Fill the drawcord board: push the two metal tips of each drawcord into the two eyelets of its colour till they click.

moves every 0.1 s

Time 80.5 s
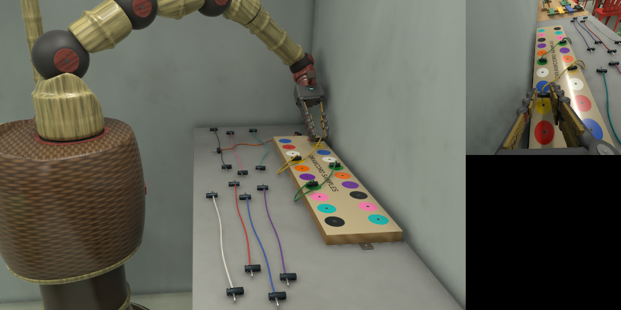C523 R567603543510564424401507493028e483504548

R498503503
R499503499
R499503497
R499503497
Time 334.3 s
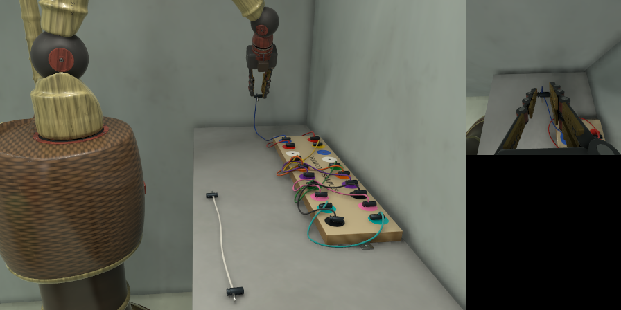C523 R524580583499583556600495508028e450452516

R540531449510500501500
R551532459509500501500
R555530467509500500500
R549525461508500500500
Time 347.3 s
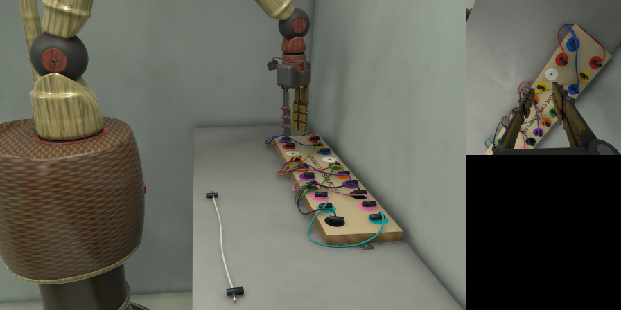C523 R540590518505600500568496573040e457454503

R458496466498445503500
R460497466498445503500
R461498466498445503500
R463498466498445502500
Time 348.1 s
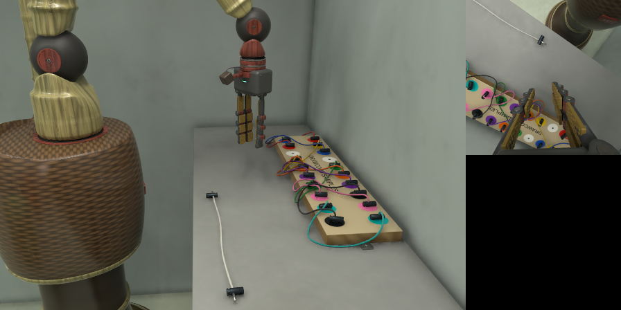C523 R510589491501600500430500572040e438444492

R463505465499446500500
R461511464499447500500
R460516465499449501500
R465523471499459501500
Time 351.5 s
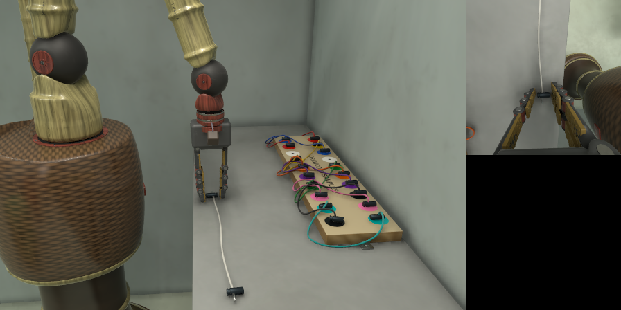C523 R486615469500600500401500485033e442452480

hold
hold
hold
R499499500499500500500
R498498501493500499497
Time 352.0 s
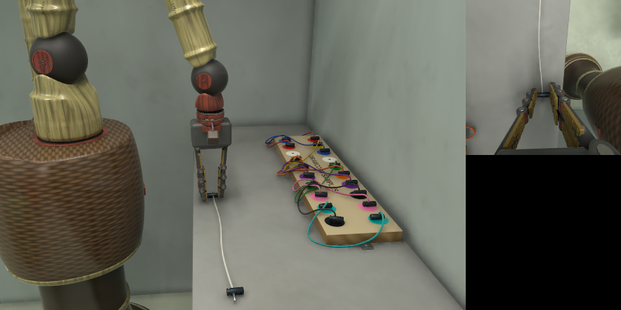C523 R486615468500600500401500485028e442452480

R498498503486500498500
R498498505483500497500
R499497504485500497500
R499493502489500497500
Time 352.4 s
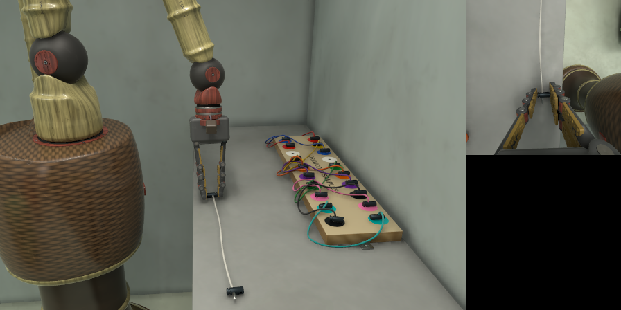C523 R486615470503598480401500485028e437454488

R500487501493500498500
R499479500496500499500
R499474500498501500500
R499481500
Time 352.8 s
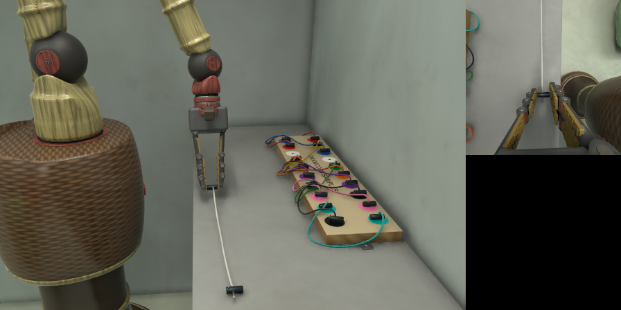C523 R486608470505596473401501485028e430451491

R499492500
hold
hold
hold
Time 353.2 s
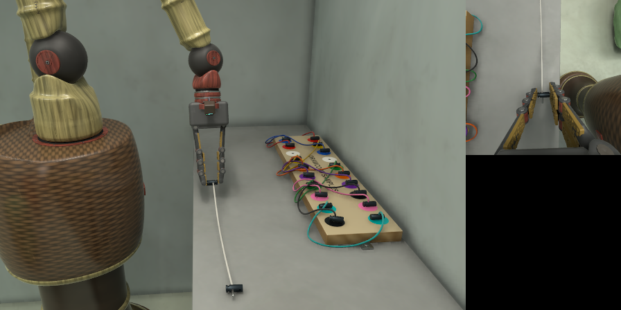C523 R486606470504596473401500486028e429450491

R498496500
R498488504
R499477511500502500500
R499464523500515500500
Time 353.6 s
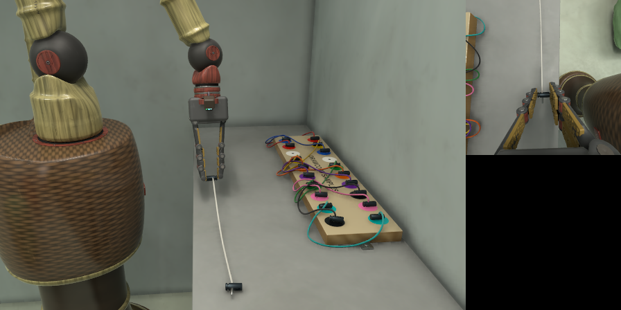C523 R485602472504596473401500487028e426448492

R500458534500531500500
R504464545500544500500
R507477550500550501500
R509489551501552501500
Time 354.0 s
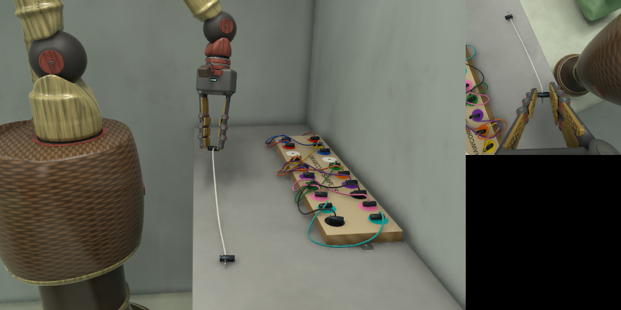C523 R487588488491596474408501538028e425444497

R510496549501553500500
R512499546501553500500
R515500543501553500500
R520501539501552500500
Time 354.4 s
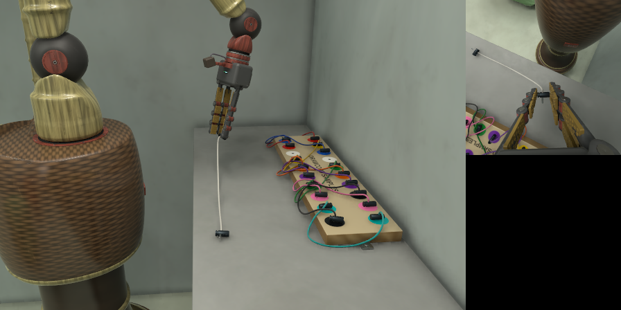C523 R492587507476596487456501590028e436448501

R525502536501553500500
R530503532501553500500
R534504528502553500500
R537505523502552502500
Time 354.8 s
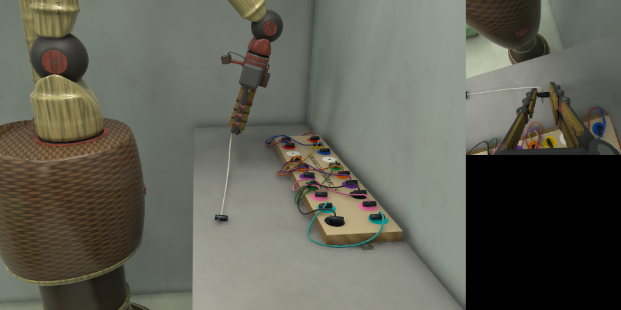C523 R504589521473596506526501597028e446452502

R540505519504551504500
R541506515508549508500
R542506511513546511500
R541507508519544512500
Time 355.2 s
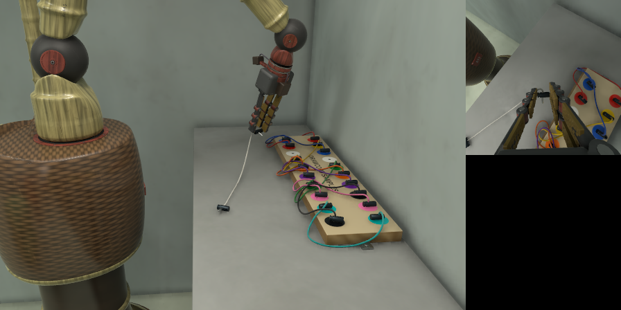C523 R518591527475593528575500566028e458459498

R542508507523542510500
R540511507524540508500
R539513506524537505500
R534518505519530502500
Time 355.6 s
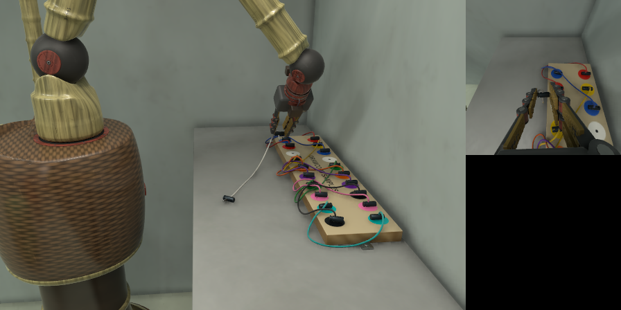C523 R537595530493573568599500511028e469470488

R528521503513522499500
R519517502506512499500
R511512501
R505505500
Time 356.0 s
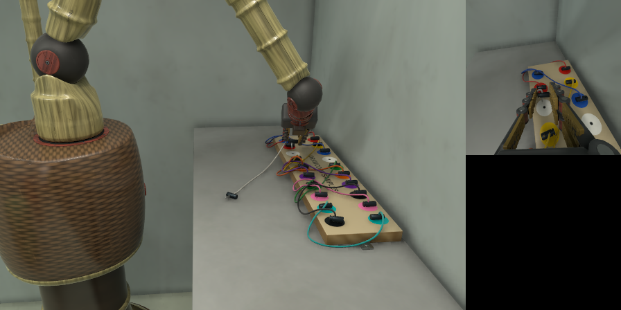C523 R546602531507564576600500491028e473478485

R501502500500501499500
hold
hold
hold
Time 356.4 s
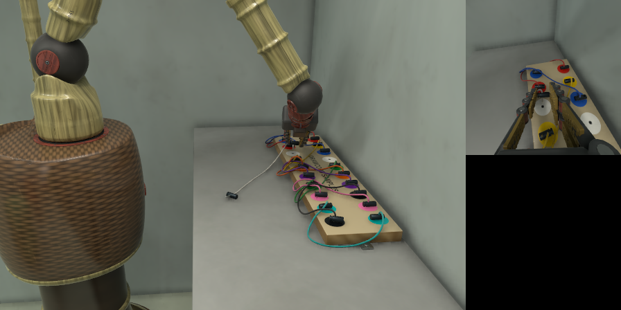C523 R547603531508564576600499490028e474478485

hold
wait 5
R498497501
hold
hold
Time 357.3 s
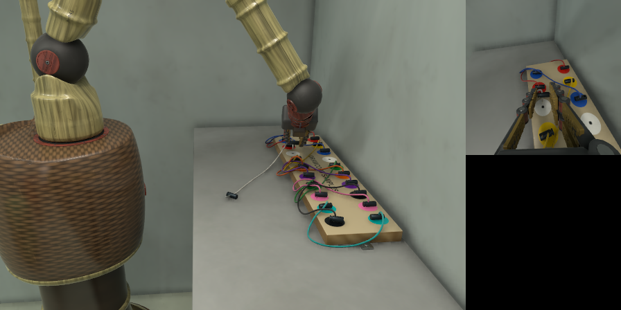C523 R546603531508564576600499490028e474478485

hold
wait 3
R496499497
R493500494
R493500494
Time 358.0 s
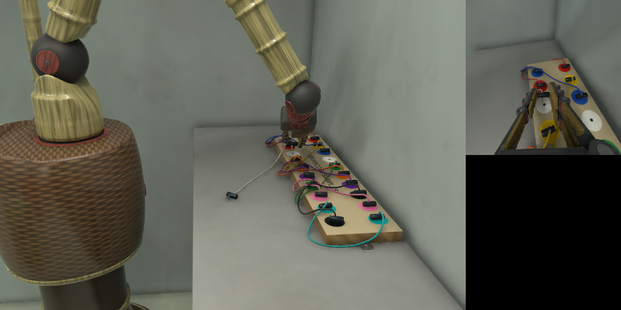C523 R545604530508564576600499490028e473478484

hold
hold
hold
R499498501
hold
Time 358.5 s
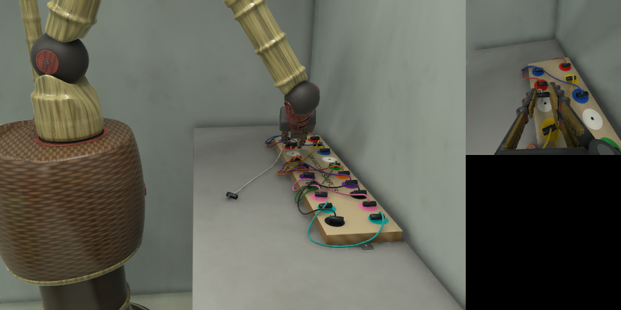C523 R545604529508564576600499490028e473478484

hold
R499497500
hold
R498498499
R498501499
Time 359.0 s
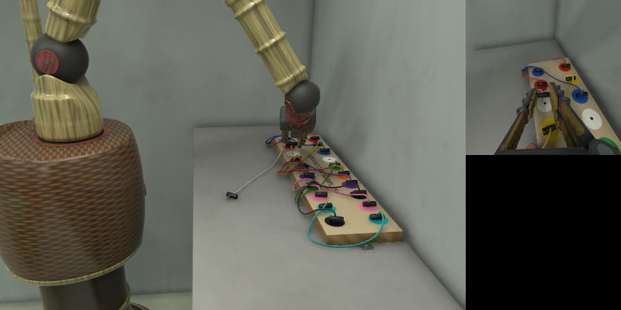C523 R545603529508564576600499490028e473478484

R498503500
R499504501
R499504501
R499503501
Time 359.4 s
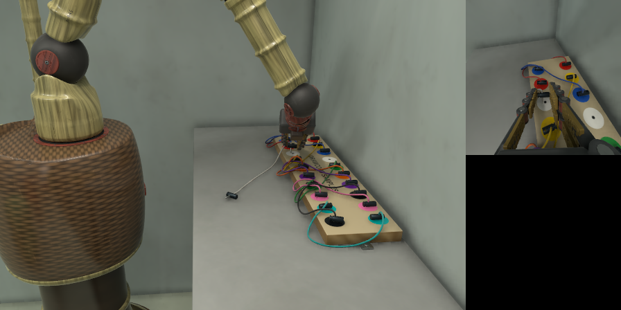C523 R545605529508564576600499490028e474479483

hold
hold
R499500499498500500500
R499500498495500500500
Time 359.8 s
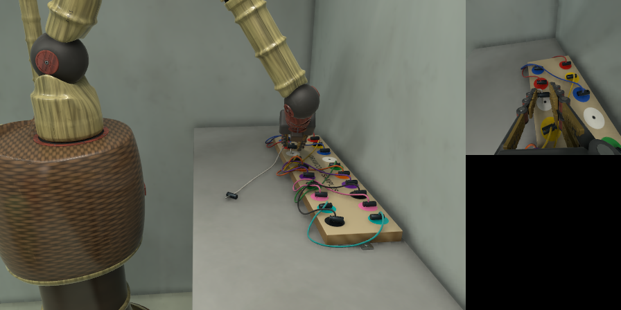C523 R545606529508565576600499490028e474479484

R499501498490500501500
R498501498486500501500
R498501498483500502500
R498499498481500502500
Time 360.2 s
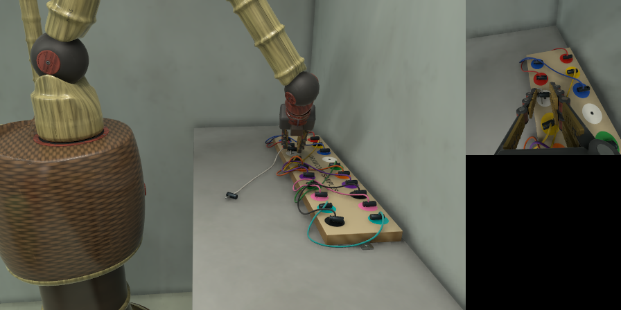C523 R545607528506577564600500490028e471474488

R499498501478500502500
R500498503476500501500
R499499504475499502500
R499500504475499502500
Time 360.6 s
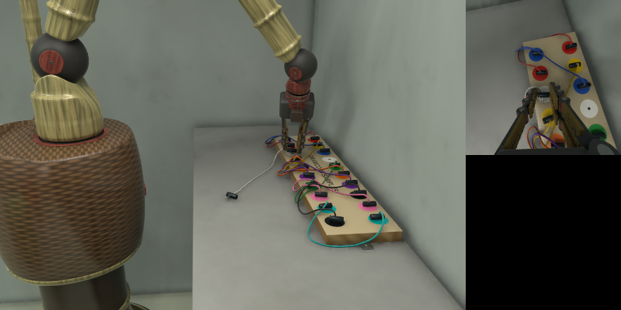C523 R544607529503593537600500490028e469468498

R500501503476500502500
R500501503477500501490
R500501501481500501490
R499501500486500501490
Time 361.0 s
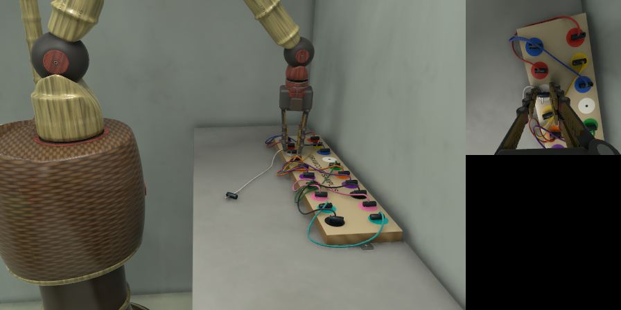C523 R545608530501600508600500490028e469467508

R498502499492500501500
R497502499496500500500
R497503499
R497504500
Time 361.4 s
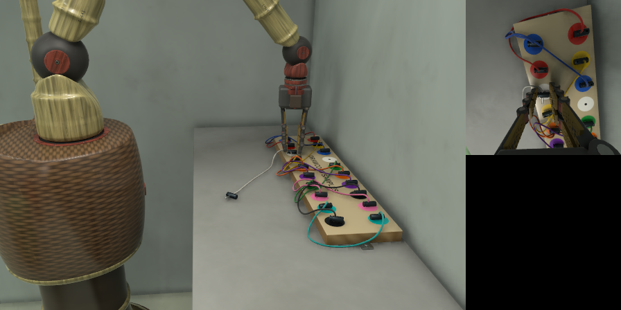C523 R545609530501600500600499490027e470467511

hold
hold
R497499500501500501509
R497492500
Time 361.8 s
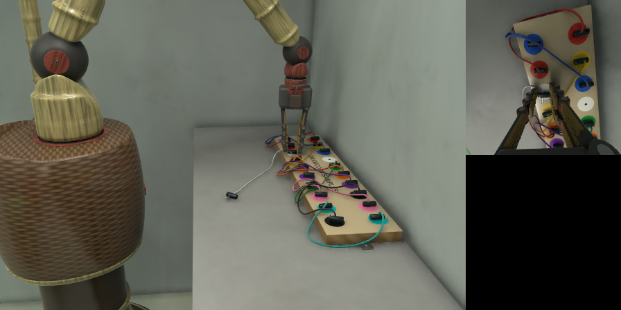C523 R545609530500600500600500490027e470468511

R497485500502500500500
R499480499505500499500
R498483498516500499500
R499488498529500499500
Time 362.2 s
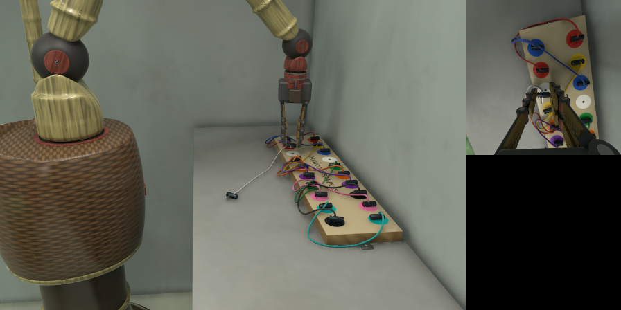C523 R544603530501600508600500490028e467463508

R502493497537500498500
R503497498540500497500
R504500500540501496500
R504502501539501496500
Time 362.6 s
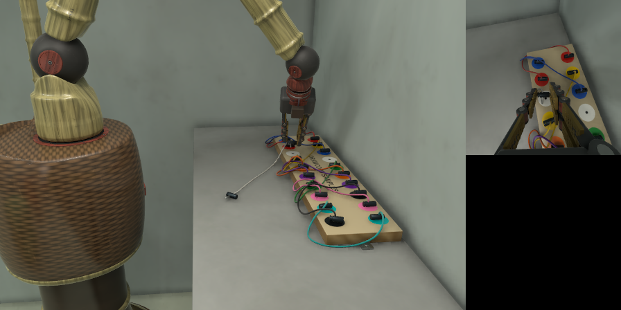C523 R544602530505583556600501491028e469468492

R504501502531501496500
R503502504521500497500
R502502505511500498500
R499503504
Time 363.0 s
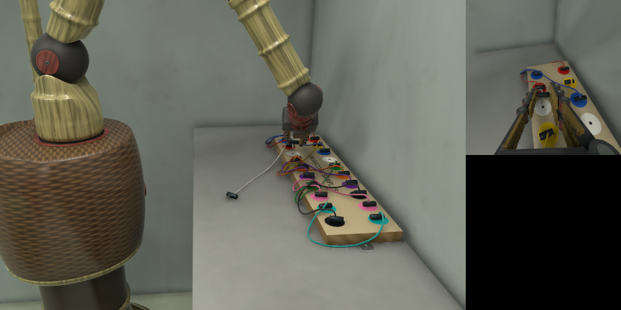C523 R546603531508561579600499491028e476479483

hold
hold
hold
hold
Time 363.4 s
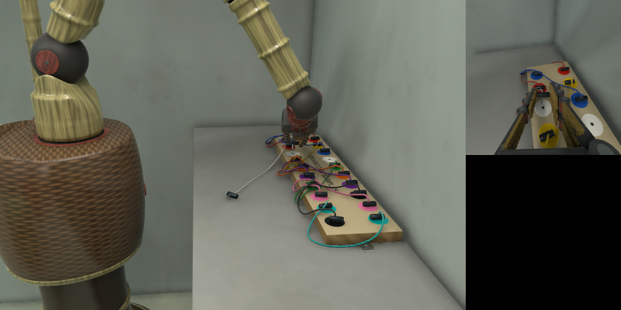C523 R546604531508560580600499491028e476480483

hold
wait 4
R499499498
R499500496
R499502495
